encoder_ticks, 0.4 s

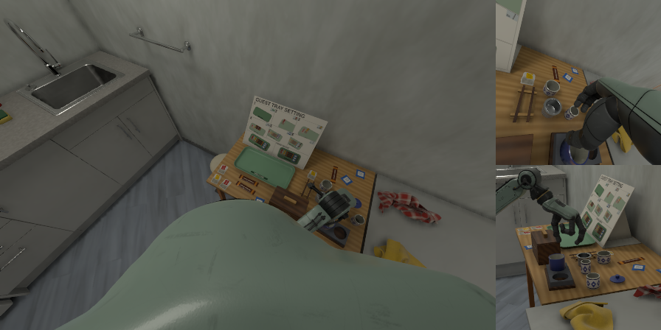R joints 67 -2 125 -4 -85 5, 263 -423 130, 0 -3 -100, 29 -96 3, 56, tips 19 19 148, 31 95 150, 8 94 150, -13 48 79. Torso joints 673. Base. Camera 97 -13 858, 51 -10 -85, -18 -98 0
2813,2027,3474,2004,1080,2099,56,19,19,148,31,95,150,8,94,150,-13,48,79,673,0,0,2048

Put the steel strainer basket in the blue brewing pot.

2690,2098,3322,1840,1092,2363,75,20,9,148,31,104,150,8,103,150,-13,48,80,673,0,0,2048
